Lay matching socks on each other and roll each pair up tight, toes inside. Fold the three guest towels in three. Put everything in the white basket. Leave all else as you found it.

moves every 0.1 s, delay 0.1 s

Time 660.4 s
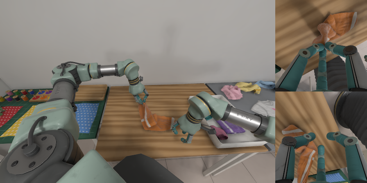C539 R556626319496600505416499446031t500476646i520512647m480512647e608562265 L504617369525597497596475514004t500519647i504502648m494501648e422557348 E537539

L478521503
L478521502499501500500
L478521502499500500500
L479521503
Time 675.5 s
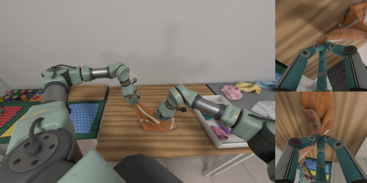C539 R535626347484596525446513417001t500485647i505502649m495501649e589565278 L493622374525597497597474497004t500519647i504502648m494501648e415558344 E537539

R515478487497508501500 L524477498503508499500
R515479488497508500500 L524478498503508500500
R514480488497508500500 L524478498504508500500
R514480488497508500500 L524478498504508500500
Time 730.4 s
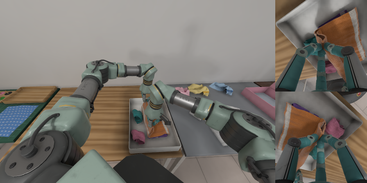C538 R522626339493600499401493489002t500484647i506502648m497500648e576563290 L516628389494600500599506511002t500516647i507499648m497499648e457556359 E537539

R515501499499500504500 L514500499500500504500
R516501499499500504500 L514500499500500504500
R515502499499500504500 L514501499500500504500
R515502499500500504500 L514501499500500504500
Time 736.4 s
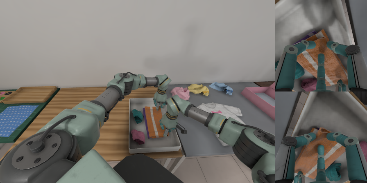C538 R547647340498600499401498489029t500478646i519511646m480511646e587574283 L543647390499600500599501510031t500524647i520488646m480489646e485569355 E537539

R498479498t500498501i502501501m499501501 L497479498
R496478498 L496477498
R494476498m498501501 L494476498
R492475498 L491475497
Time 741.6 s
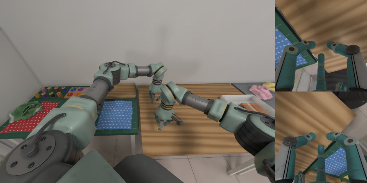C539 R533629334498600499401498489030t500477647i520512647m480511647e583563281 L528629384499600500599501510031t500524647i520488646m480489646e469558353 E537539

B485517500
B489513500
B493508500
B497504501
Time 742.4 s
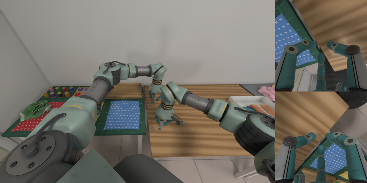C539 R531629335497600499401497489030t500477647i520512647m480511647e579563281 L527629385498600500599502510031t500524647i520488646m480489646e466559354 E537539

B498542559
B497548569
B496553576
B496555580
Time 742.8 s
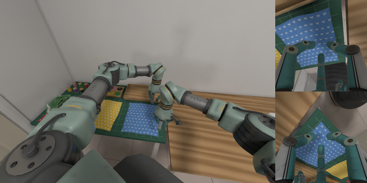C539 R529631336498600499401498487030t500477647i520512647m480511647e581565281 L523631386499600500599502513031t500524647i520488646m480489646e467561353 E537539

B496556581
B496554580
B496552576
B496547569
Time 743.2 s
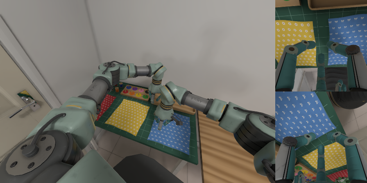C539 R529630338498600499401498487030t500477647i520512647m480511647e582564282 L524630388499600500599501512031t500524647i520488646m480489646e468560354 E537539

B497541559
B498533548
B499524534
B500513520
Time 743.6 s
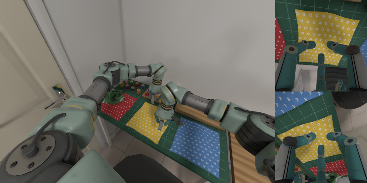C540 R532632334499600499401498489030t500477647i520512647m480511647e583566279 L528632384499600500599501510031t500524647i520488646m480489646e469561353 E537539

hold
hold
hold
hold
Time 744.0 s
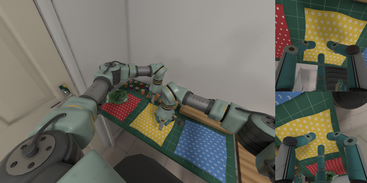C540 R535632334498600499401498490030t500477647i520512647m480511647e582566281 L530632384498600500600502510031t500524647i520488646m480489646e468561354 E537539

hold
hold
hold
hold
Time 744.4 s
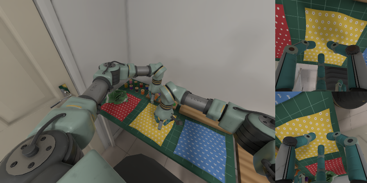C540 R535631336498600499401498490030t500477647i520512647m480511647e583565283 L531631386499600500600501509031t500524647i520488646m480489646e469561355 E537539

hold
L498498499500503500500
L493498502500506500500
L488498505500511500500
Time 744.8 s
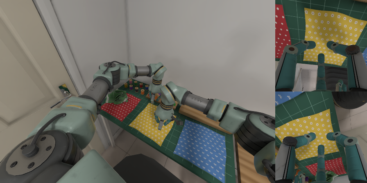C539 R536631336498600499401498490030t500477647i520512647m480511647e583565283 L531631386499600500600501508031t500524647i520488646m480489646e469561355 E537539

L486498506501515501500
L484498507501518501500
R500499498 L483498507501521501500
L481498508501522501500
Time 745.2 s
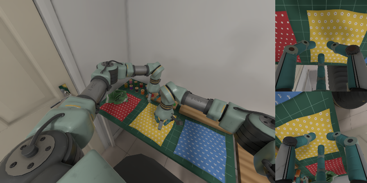C540 R536631336498600499401498490030t500477647i520512647m480511647e583565283 L527631388498600501600502493031t500524647i520488646m480489646e467560355 E537539

L481498509501523501500
L481498509501523501500
L481498509501523501500
L481498508501523501500
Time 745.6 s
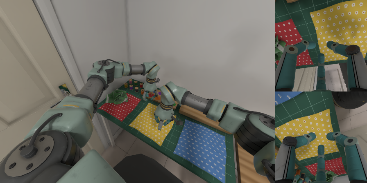C540 R536631336498600499401498490030t500477647i520512647m480511647e583565283 L521631391497600502595503469031t500524647i520488646m480489646e463559356 E537539

L481498508501522501500
L481498508501522501500
L482498508501522501500
L483499507501523502500
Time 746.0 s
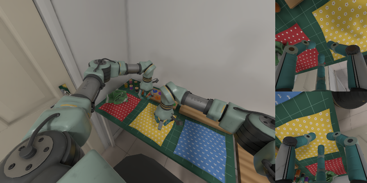C540 R536631336498600499401498490030t500477647i520512647m480511647e583565283 L515631394497600504585504447031t500524647i520488646m480489646e458558356 E537539

L483499507501523502500
L483499507501523503500
L483499507500523503500
L483500507500522503500
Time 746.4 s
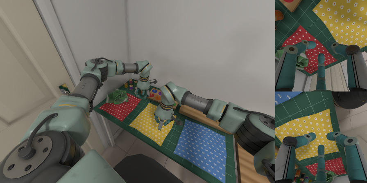C540 R536631336498600499401498490030t500477647i520512647m480511647e583565283 L510631397496600505569507428031t500524647i520488646m480489646e455557355 E537539

L483500507500522503500
L483501507501522503500
L483502506501523503500
L484502506501523503500
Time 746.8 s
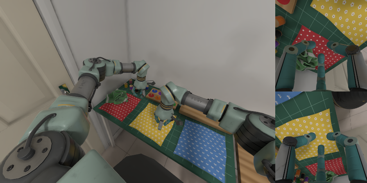C540 R536631336498600499401498490030t500477647i520512647m480511647e583565283 L505632400494600507550508414031t500524647i520488646m480489646e453556355 E537539

L484502506501523503500
L484502506501522503500
L485503506501522503500
L486503505501521503500
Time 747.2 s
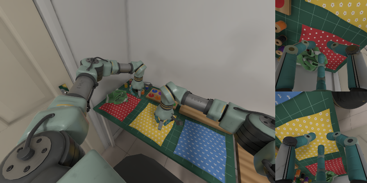C540 R536631336498600499401498490030t500477647i520512647m480511647e583565283 L500633402493599509527510404031t500524647i520488646m480489646e450556355 E537539

L487502505500519503500
L489502503500516503500
L491501502500513502500
hold
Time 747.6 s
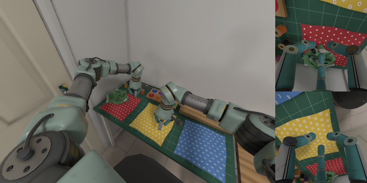C540 R536631336498600499401498490030t500477647i520512647m480511647e583565283 L496635404492599510507511401031t500524647i520488646m480489646e448556355 E537539

L497499500
hold
hold
hold
L497498500501498500500
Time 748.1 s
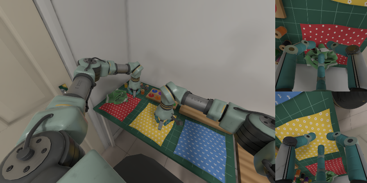C540 R536631336498600499401498490030t500477647i520512647m480511647e583565283 L495635405492599511502511401031t500524647i520488646m480489646e447556354 E537539

L494498503502495499500
L490499506503492498500
L487500508503489497500
L484501511504486496500
